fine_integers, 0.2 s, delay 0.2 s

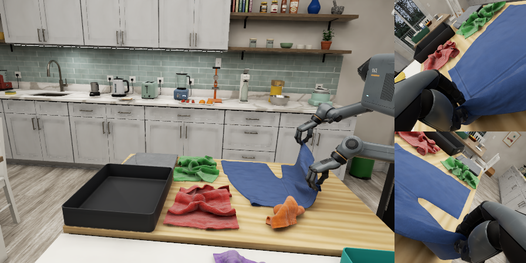R 291 -312 944, -2 0 -100, 100 -1 -2, 0, tips 16 45 121, 25 59 124, 6 59 124, -13 54 121. L 360 99 885, 0 1 -100, -100 1 0, 2, tips 18 -43 121, 25 -61 124, 6 -61 124, -13 -57 121. Base. Camera 812 1096 1388, 7 -96 -28, -100 -8 3
29132,-31247,94381,-22221,-22042,183,0,1607,4469,12053,2456,5863,12417,560,5914,12390,-1317,5379,12113,36045,9853,88550,-22043,22266,94,197,1825,-4290,12064,2481,-6132,12420,560,-6143,12420,-1345,-5687,12132,0,0,0

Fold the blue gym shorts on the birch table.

34128,-31237,97137,-22220,-22051,168,0,2092,6718,10905,2256,4061,11616,560,5012,11983,-1325,5372,12115,38861,9784,90120,-22031,22265,93,0,2117,-6561,10931,2378,-4387,11695,560,-5282,12071,-1356,-5713,12113,-10,0,4
